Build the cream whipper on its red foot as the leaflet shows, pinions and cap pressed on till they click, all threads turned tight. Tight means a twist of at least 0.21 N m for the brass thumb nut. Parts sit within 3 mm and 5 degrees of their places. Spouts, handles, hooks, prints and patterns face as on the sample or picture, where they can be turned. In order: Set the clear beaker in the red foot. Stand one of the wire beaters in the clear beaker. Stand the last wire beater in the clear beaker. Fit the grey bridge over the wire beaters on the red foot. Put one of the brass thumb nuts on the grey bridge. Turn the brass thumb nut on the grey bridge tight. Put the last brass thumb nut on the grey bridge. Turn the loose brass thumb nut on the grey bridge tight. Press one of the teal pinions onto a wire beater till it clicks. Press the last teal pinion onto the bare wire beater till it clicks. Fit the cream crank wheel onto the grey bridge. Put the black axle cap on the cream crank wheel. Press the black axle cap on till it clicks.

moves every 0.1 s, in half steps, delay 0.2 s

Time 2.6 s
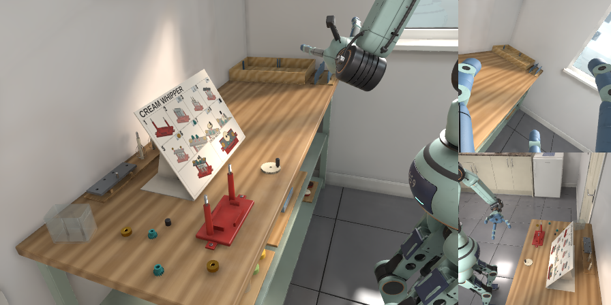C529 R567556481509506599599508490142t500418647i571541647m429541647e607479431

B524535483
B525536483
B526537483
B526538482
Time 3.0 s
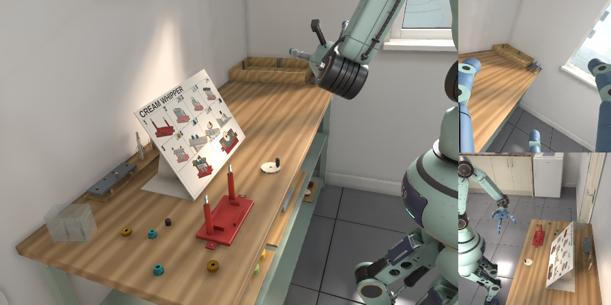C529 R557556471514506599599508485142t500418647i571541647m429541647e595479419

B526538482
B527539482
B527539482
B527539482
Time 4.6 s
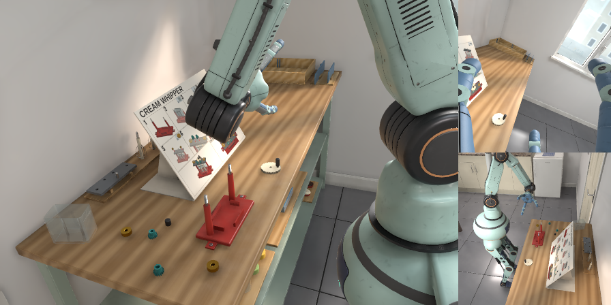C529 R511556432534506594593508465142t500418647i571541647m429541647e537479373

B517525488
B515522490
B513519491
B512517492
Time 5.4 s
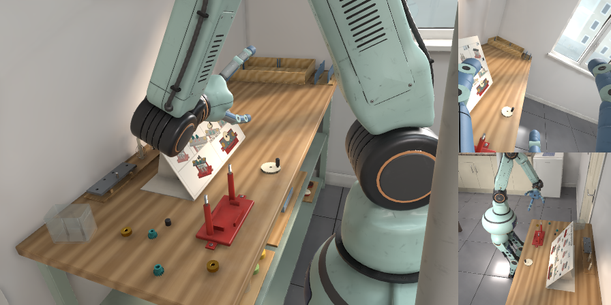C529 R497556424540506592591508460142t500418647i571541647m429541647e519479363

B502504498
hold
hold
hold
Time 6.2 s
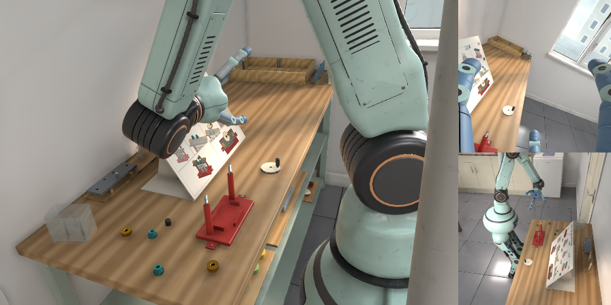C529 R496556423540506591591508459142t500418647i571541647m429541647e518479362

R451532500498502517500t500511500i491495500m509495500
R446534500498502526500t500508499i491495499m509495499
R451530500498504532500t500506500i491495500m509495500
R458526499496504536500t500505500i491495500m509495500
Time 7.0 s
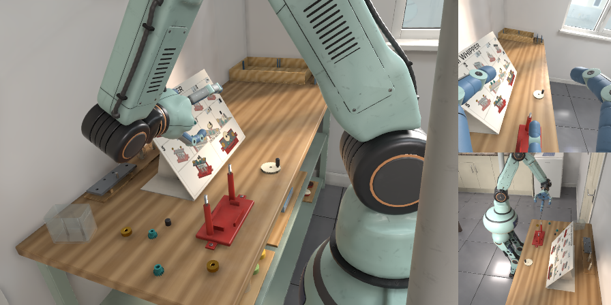C529 R478568423539525589579540454103t500440647i551530647m449530647e507485363

R464518500496510536500t500508500i484491499m516491499
R464520500494510535500t500501500i499499500m501499500
R466520501494512535500t500505500i492495500m508495500
R466520501494514535500t500499500i506503500m494503500
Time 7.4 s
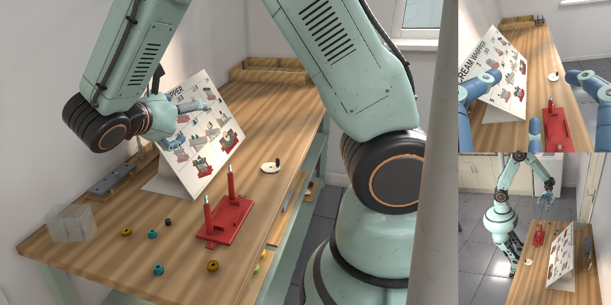C529 R470573423537538585562558447083t500447647i541524647m459524647e506486364

R464518500495514533500t500499500i505503500m495503500
R464518500495514533500
R464520500495516533500
R463520502495518533500
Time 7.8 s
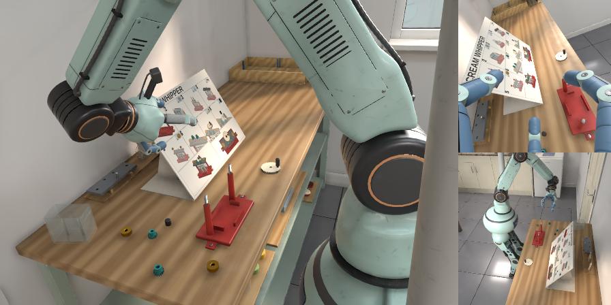C529 R462577423535550579539569439091t500446647i546527647m454527647e504487365

R465518503493518532500
R466518501493518532500
R464518500494520530500
R464518500492520530500
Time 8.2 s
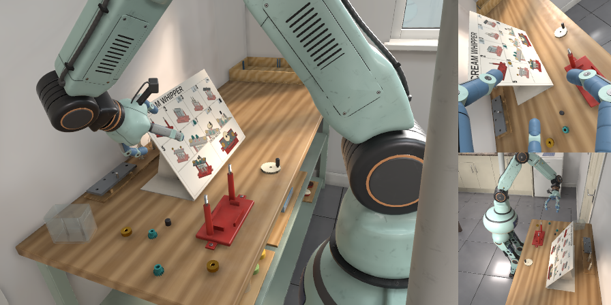C529 R454582423532562572512572432093t500446647i547527647m453527647e501489367

R463518502492520530500
R465518503492522530500
R466518501491524527500
R464518500491524527500
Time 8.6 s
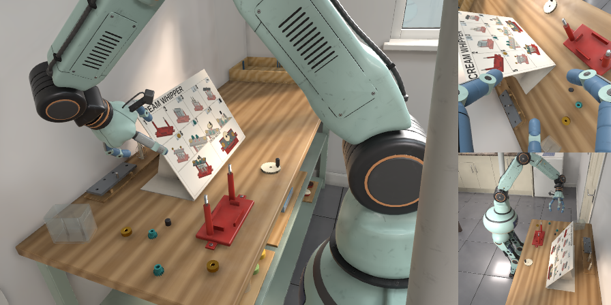C529 R446586423528572563485568429093t500446647i547527647m453527647e498491369

R463518502491524527500
R463520502491524527500
R464520500490526524500
R464518500490528524500
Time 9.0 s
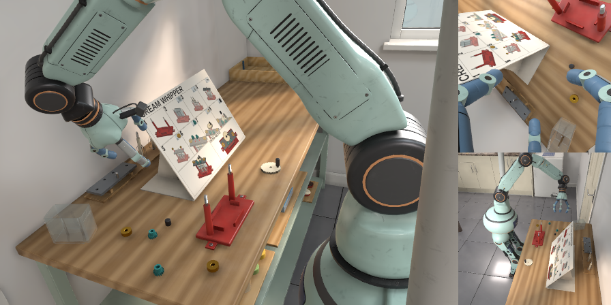C529 R438591423524581554459558430093t500446647i547527647m453527647e495494372

R465518503490528524500
R465518503491528522500
R465520503489528522500
R463520502488528521500
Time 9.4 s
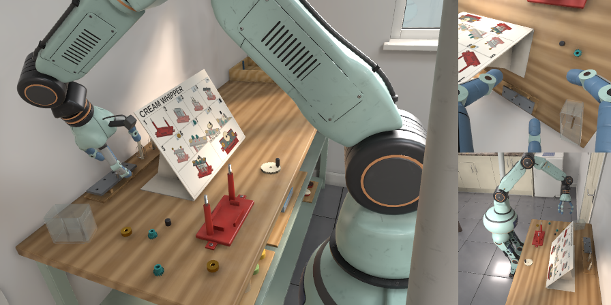C529 R430595423520588543435545438093t500446647i547527647m453527647e491498375

R466520501488528521500
R466520501489530519500
R465520503487530518500
R463520502487530518500
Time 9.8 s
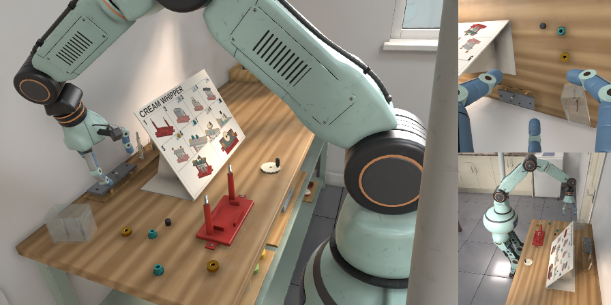C529 R423599423514594531417529452093t500446647i547527647m453527647e488503379

R463520502488532516500
R466520501487532514500
R465522503486530515500
R465522503487530514500
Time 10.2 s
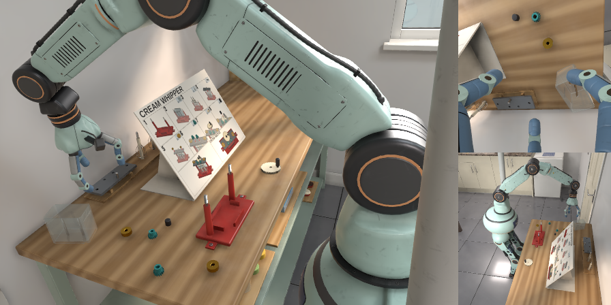C529 R414604423509598519405515471093t500446647i547527647m453527647e483509383

R463522502485532513500
R457526501483532512500
R451532500485530508500
R448536501488524507500
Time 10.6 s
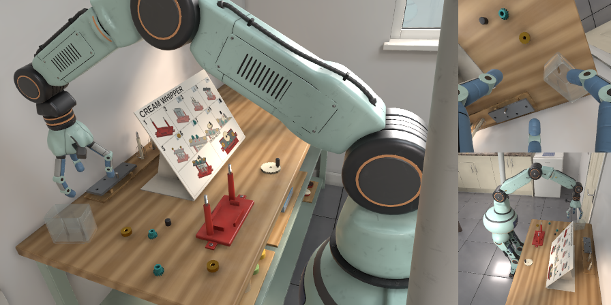C529 R406609423503600507400504493093t500446647i547527647m453527647e479517387

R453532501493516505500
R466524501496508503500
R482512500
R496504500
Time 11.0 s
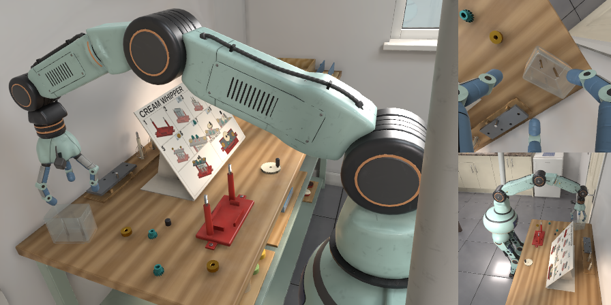C529 R396615423501600500400501507093t500446647i547527647m453527647e473531390

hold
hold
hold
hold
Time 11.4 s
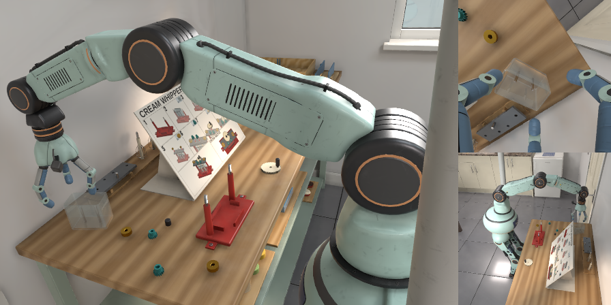C529 R396616423501600500400501507093t500446647i547527647m453527647e473532390

hold
R505504507
R512510517500498500500
R518516527
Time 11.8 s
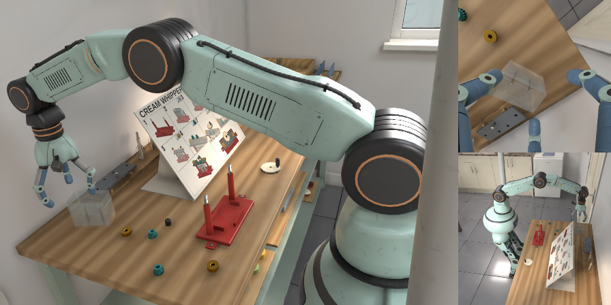C529 R396616423501600500400501507093t500446647i547527647m453527647e473531390

R523520531500498500500
R518516527
R513512520500498500500
R508506511
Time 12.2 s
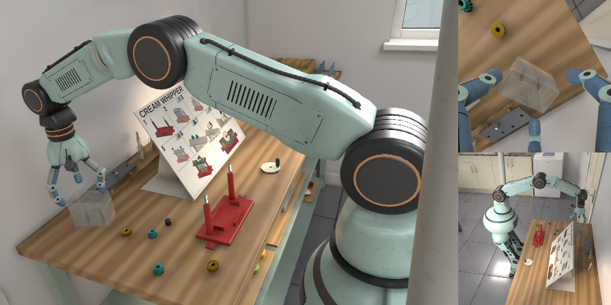C529 R400620429500600500400500505093t500446647i547527647m453527647e474531394

R503502504
hold
hold
R503510504
R506522510
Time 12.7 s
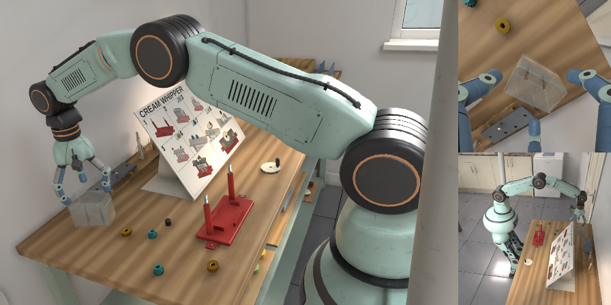C529 R401621430500600500400500504093t500446647i547527647m453527647e475531394

R506534510
R505540509
R502538505
R502530501
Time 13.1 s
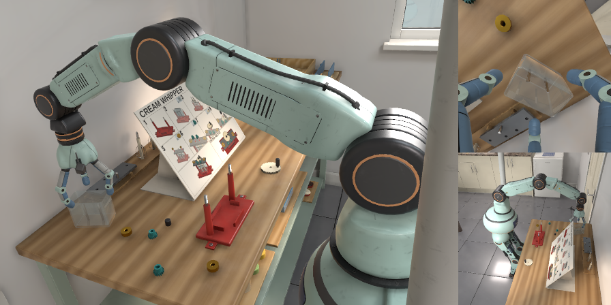C529 R402626432500600500400500504093t500446647i547527647m453527647e474534396

R500514500
R500504500
hold
hold
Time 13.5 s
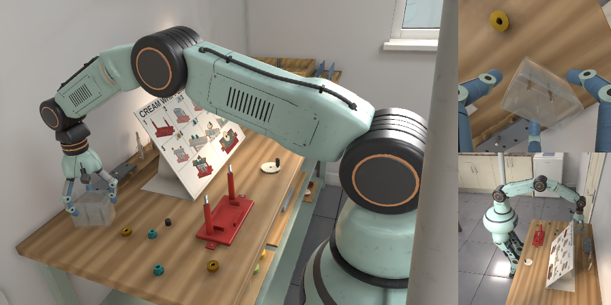C529 R402631433500600500400500504093t500446647i547527647m453527647e474536396

Rt500506500i495497500m505497500
Rt500512500i490494500m510494500
Rt500512500i490494500m510494500
Rt500512500i490494500m510494500
Rt500512500i489494500m498501500
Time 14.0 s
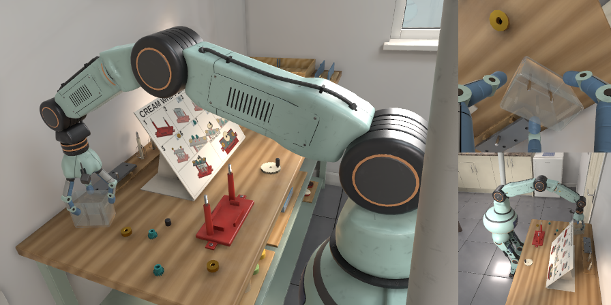C529 R402631433500600500400500504074t500456647i539523647m460523647e474536396

Rt500499500i489494500
Rt500502499i497498499m506497499
Rt500506498i493496497m515492497
Rt500514496i488493495m522488495
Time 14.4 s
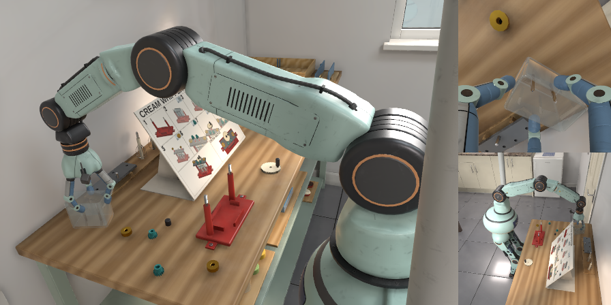C529 R402631432500600500400500504064t500461647i531517647m459523647e474536396

Rt500513496i484492494m520489494
Rm519489495
Rt500511497i483493495
hold
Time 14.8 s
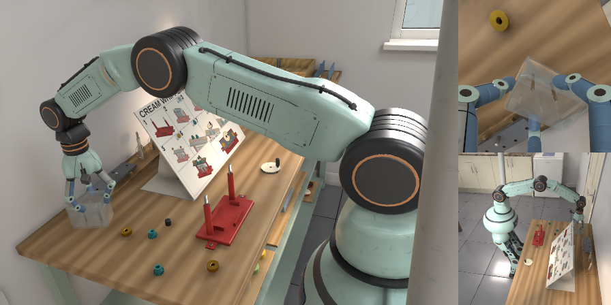C529 R402631433500600500400500504060t500464646i532516646m463521647e474536396

Ri484494495
hold
R500496500
R500482500
R504466500
R527450500500496500500
R550440502500490500500
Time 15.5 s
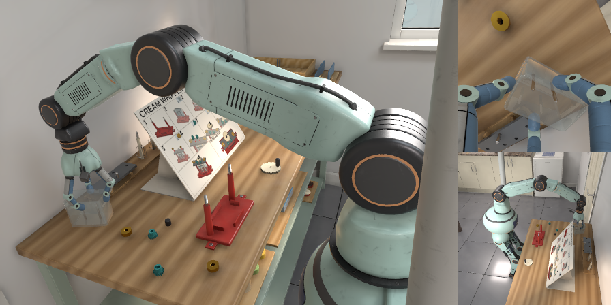C529 R402628432500600500400500504060t500464646i532517646m463521647e474534396

R572438502500482500500
R584446501500476500500
R592446503500472500500i483494495m519491495
R591448505500468500500
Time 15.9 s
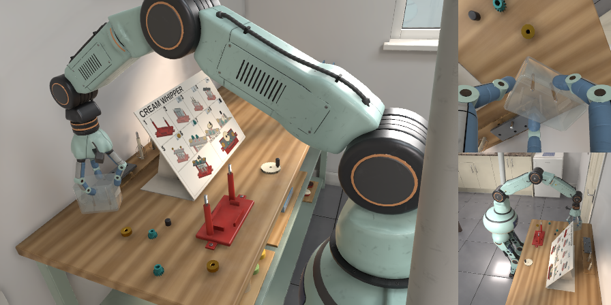C529 R417615433500600500400500492060t500464646i532517646m463521647e485514394

R591448505501466498500
R591448505499466497500
R591448505499468497500
R592450503501468498500
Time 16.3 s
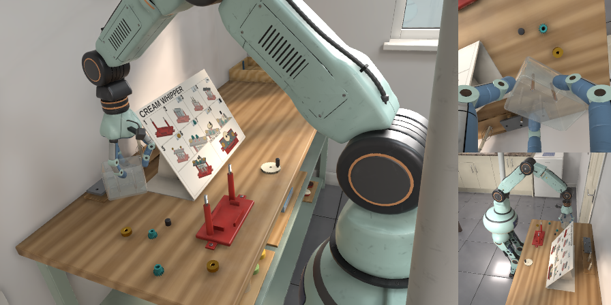C529 R437604434499600500405499468060t500465646i532517646m463521647e499498391

R595454502500466500500
R597458503500466500500
R598464501501468498500
R598474499499468497500
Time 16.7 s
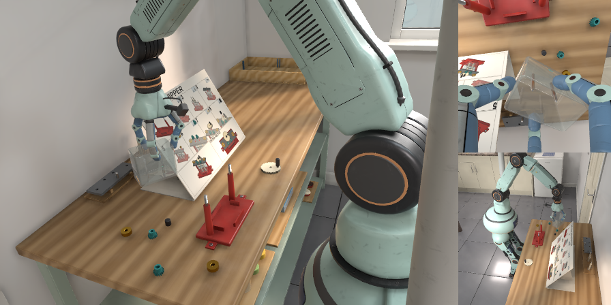C529 R457595434498600500416498446060t500465646i532517646m463521647e514486386

R602488496499466497500
R601504494501466498500
R597526489501468498500
R588548488501468498500
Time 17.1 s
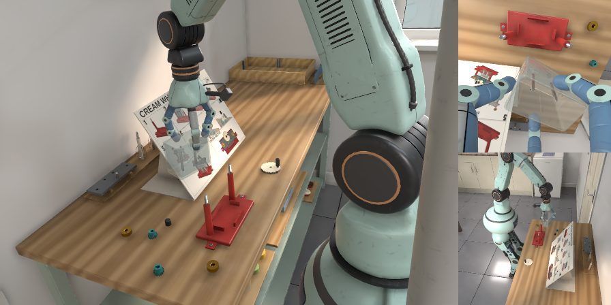C529 R479592433498600500432499427060t500465646i532517646m463521647e527479380

R574568489501468498500
R558580491501470498500
R539586492500476500500i483495495m520491495
R522580495500484500500
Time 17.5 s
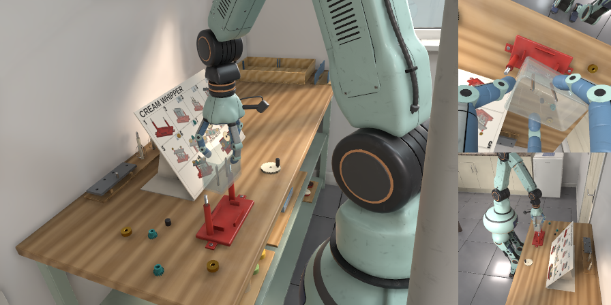C529 R495606430498600500451499413060t500465646i532517646m463521647e529479382

R512562499501492498500
R505542498
R501520498
hold
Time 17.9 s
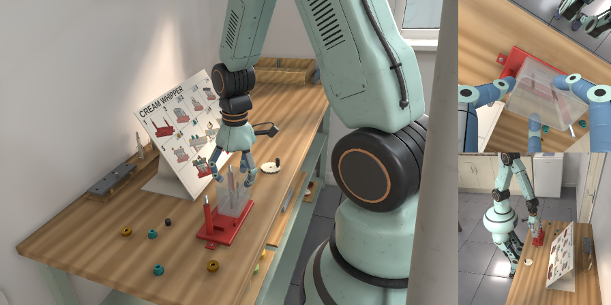C529 R499620430499600500458499409060t500465646i532517646m463521647e524484390

hold
hold
R490506502499500502500
R479514506
R476516508497500501500
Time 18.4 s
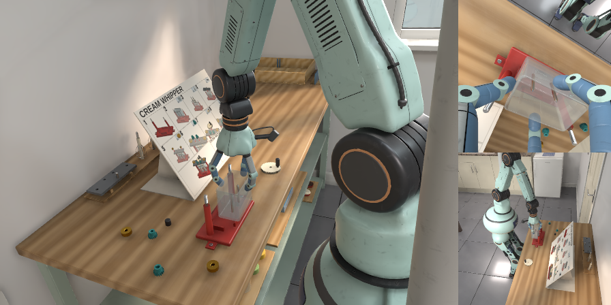C529 R498621430498600500458499409060t500465646i532517646m463521647e523485391

R477516506496500503500
R485522504t501510497i482495494
R493526501
R496526500
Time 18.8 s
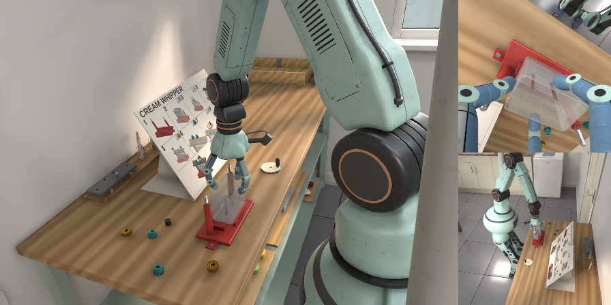C529 R493625431497600498458497409060t500465646i532517646m463521647e519488396

R498524499
R500514500
Rt501509498i484496496m520490494
hold
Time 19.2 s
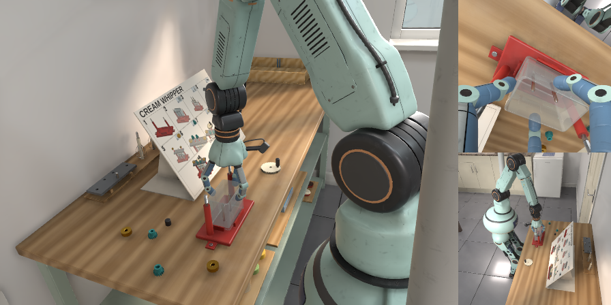C529 R493629431497600498458497409059t500466645i532518645m463521647e517490398

hold
R500506500t500504499i492497499m511495498
R500498500t500500499i499500500m500500501
R500482500499500502500t500498500i502501500m498501500
R500462500t500496500i503502500m497502500
R500436500500500504500t500487501i509506500m492505500
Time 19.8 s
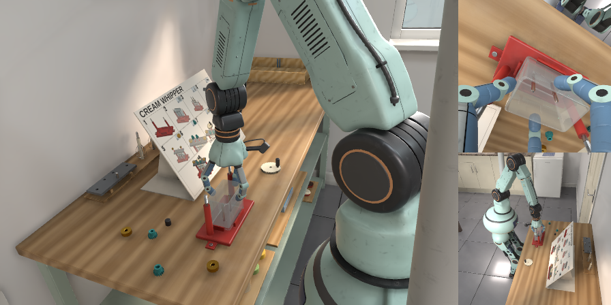C529 R493628431497600498458497409062t500465645i533518646m462522647e518489397

R496420498502500505500t500486501i510506501m492505500
R479418497511496510500m497502500
R456424494520492514500
R434434490524486519500m501499500
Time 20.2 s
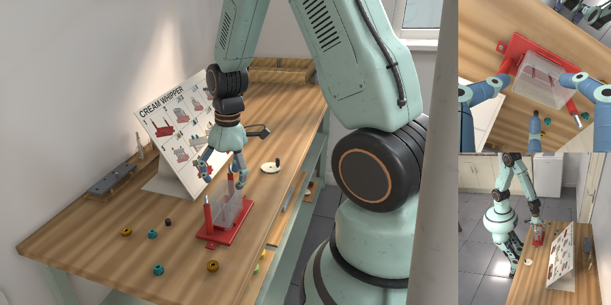C529 R492614431493600500458497409083t500452646i542524646m455527647e526481386

R418444491526484519500
R407450490522484519500
R401454489518484518500
R400458491513486515500
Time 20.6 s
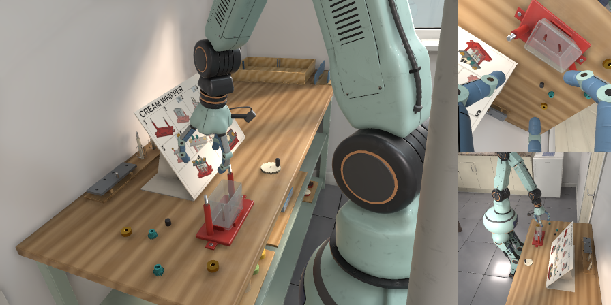C529 R476600430479596516467509406086t500450646i544525647m455526647e530477375

R400460491507488512500
R398460490501488507500
R398460490497488501500
R398460490492488494500
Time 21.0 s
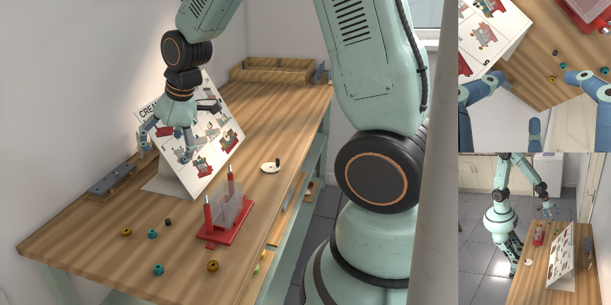C529 R454591428468592521476514404086t500450646i544525647m455526647e526478374

R397460492488490488500
R399460493488492483500
R398458495486492478500
R409462495487494476500
